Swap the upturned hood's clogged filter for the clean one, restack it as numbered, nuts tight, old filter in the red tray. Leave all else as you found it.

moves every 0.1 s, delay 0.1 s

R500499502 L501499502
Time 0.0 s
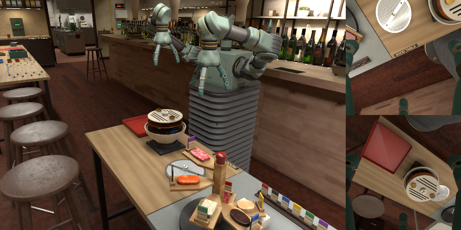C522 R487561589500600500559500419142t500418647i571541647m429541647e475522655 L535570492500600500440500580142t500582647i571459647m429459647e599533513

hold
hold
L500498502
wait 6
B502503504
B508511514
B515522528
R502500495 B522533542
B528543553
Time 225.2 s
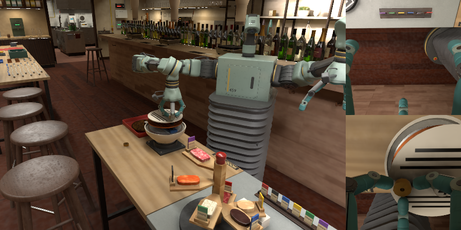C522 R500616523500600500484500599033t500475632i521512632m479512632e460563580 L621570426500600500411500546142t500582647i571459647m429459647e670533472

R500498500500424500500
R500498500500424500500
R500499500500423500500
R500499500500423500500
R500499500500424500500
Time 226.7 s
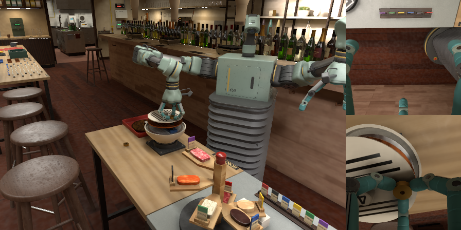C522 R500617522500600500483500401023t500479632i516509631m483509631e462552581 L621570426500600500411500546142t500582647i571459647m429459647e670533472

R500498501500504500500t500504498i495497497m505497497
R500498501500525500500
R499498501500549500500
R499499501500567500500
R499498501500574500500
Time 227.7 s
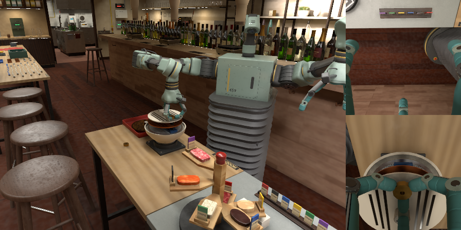C522 R500617522500600500400500505022t500480631i516508631m484509631e461557581 L621570425500600500411500546142t500582647i571459647m429459647e670533472

R501498503500577500500
R501499502500577500500
R502499502500576500500
R502498502500576500500
R502498502500576500500
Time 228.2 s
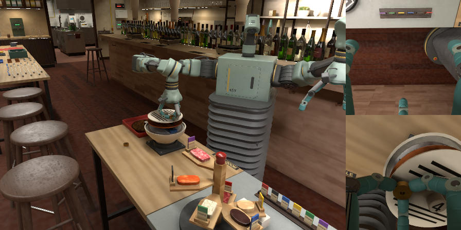C522 R500617523500600500462500592022t500480631i516508631m484509631e460563581 L621570426500600500411500546142t500582647i571459647m429459647e670533472

R502499501501576500500e500510495
R502499501501576500500
R502498501501576500500
R502499501500577500500
R502499500500577500500t500505497i493498496m505495496
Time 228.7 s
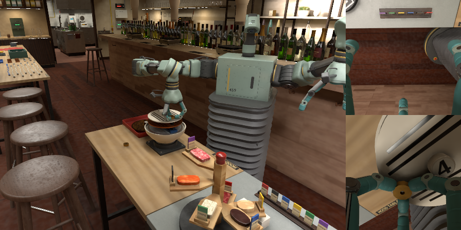C522 R500617523500600500566500575022t500480631i516508631m484509631e460567579 L621570426500600500411500546142t500582647i571459647m429459647e670533472

R502498500500577500500i492497495m507495495
R501498500500576500500t500506497m507494495
R501499500500576500500
R501499500501576500500
R500498500501576500500
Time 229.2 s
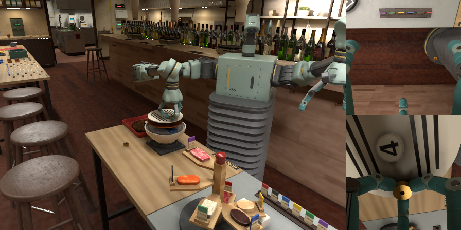C522 R500617523500600500596500472022t500480631i516508631m484509631e460574578 L621570426500600500411500546142t500582647i571459647m429459647e670533472

R500498500501576500500
R500499500500572500500
R500499500500552500500
hold
Rt500505497i493498496m505495496
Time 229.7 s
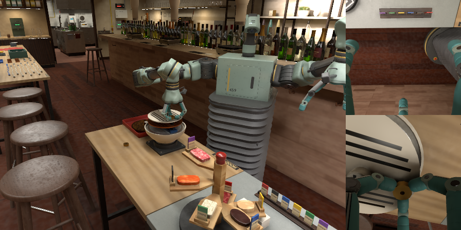C522 R500617522500600500530500405021t500480632i516508631m484509631e461581576 L621570426500600500411500546142t500582647i571459647m429459647e670533472

Rt500504498i495499497m504496497
hold
Rt500503498i496499498m503497498
R500498501t500501499i499500499m501499499
R500496501500496500500t500499500i501500500m499500500
R500494501500476500500t500498500i502501500m498501500
R500493501500451500500t500497500i502501500m497501500
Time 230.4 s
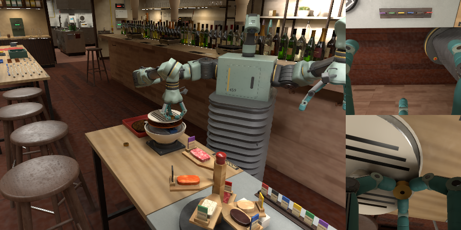C522 R500617522500600500529500404025t500478632i517509631m482509631e461581576 L621570425500600500411500546142t500582647i571459647m429459647e670533472

R501494501499433500500i502501500m498502500
R501497502499426500500
R501498502499424500500t500499500i502502500m499501500
R501499502500424500500i502502501m499501501
R501499502500424500500t500499501i502502501m498501501
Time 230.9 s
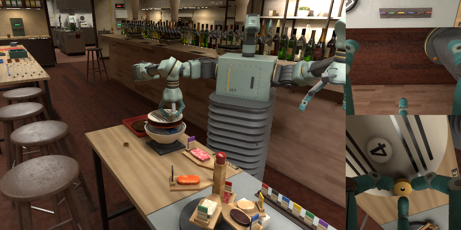C522 R500616522500600500596500471030t500476632i520511631m480511631e460574577 L621570426500600500411500546142t500582647i571459647m429459647e670533472

R501499502500424500500
R500498502500424500500
R500498502499424500500
R499499502499424500500
R499499502499424500500
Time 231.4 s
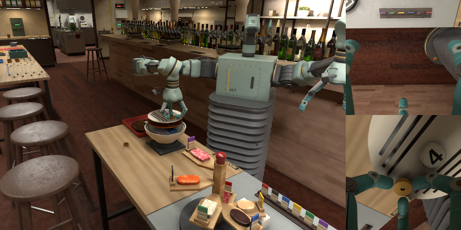C522 R500615523500600500568500574033t500475633i521512632m478512632e460567579 L621570425500600500411500546142t500582647i571459647m429459647e670533472

R499499502500424500500
R500498501500424500500
R500498500500424500500
R500499500499423500500
R500499500499423500500
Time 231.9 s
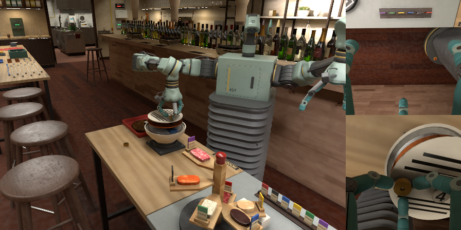C522 R500615523500600500463500593033t500475633i521512632m478512632e460561580 L621570426500600500411500546142t500582647i571459647m429459647e670533472

R500499501500424500500
R500499501500424500500
R500499500500424500500
R500499500499424500500
R500499500499424500500
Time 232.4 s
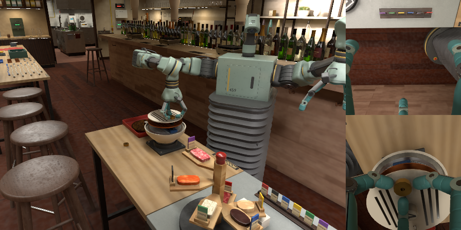C522 R500616522500600500400500506033t500475633i521512632m478512632e461556581 L621570426500600500411500546142t500582647i571459647m429459647e670533472

R500499500500424500500
R501500500500424500500t500505500i497498500m503498500
R501502500500424500500t500506500i496498500m504498500
R501504501500428500500m504498500
R501503501500448500500t500499500i496498500m504498500
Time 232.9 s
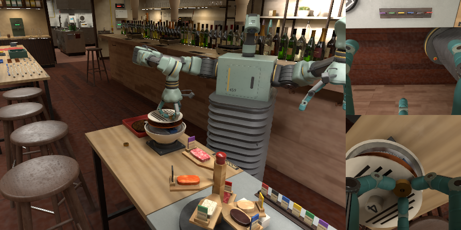C522 R500616522500600500451500413027t500479633i519510632m481511632e461553581 L621570426500600500411500546142t500582647i571459647m429459647e670533472

Rt500501499i498499499m502499499
R500500500500491500500t500504497i495497496m506497496
Rt500507496i492496495m509496494
Rt500505497i495497496m506497496
R501499501499504500500t500506498i494496497m507497497
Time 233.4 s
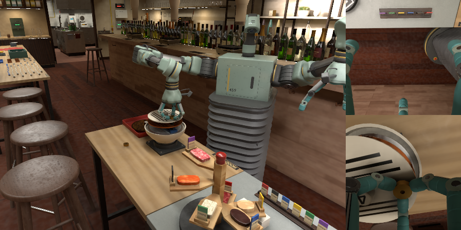C522 R500617522500600500483500401022t500480632i516509631m484509631e462552581 L621570425500600500411500546142t500582647i571459647m429459647e670533472

R500499501500525500500
R500499501500549500500
R500499501500568500500t500507497i493496496m507496496
R500499501500574500500t500506497m506496496
R500499501500576500500m507496495
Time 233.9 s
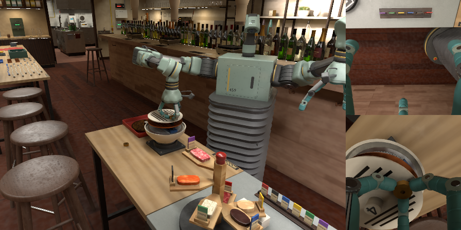C522 R500617522500600500434500425022t500480632i516509631m484509632e461553581 L621570426500600500411500546142t500582647i571459647m429459647e670533472

R500499501500576500500t500507496i491495495m508495495
R500499501500577500500t500508495i490494494m510495494
R500499501500576500500
R500499502500577500500m509494494
R500499501500577500500i490495494
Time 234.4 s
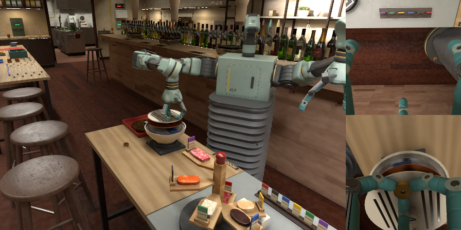C522 R500617523500600500404500527021t500480632i516509631m484509631e460558581 L621570426500600500411500546142t500582647i571459647m429459647e670533472

R501499502500577500500
R501499501500576500500
R501499502500576500500
R501499501500576500500
R501499501500576500500
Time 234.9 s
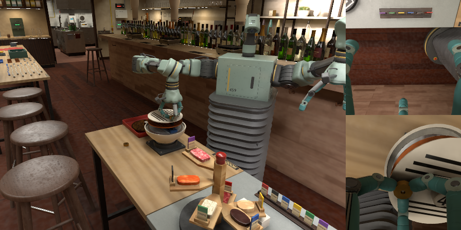C522 R500617523500600500483500599021t500480632i516509631m484509631e460563580 L621570425500600500411500546142t500582647i571459647m429459647e670533472

R501499501500576500500
R501499501500577500500
R501499501501577500500
R501499501500577500500
R501499501500576500500
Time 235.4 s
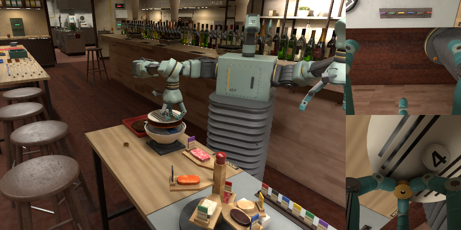C522 R500617522500600500582500558021t500480632i516509631m484509631e460569579 L621570425500600500411500546142t500582647i571459647m429459647e670533472

R501499501500576500500
R501499501500576500500
R501499501500576500500
R501499501500576500500
R500499501500576500500
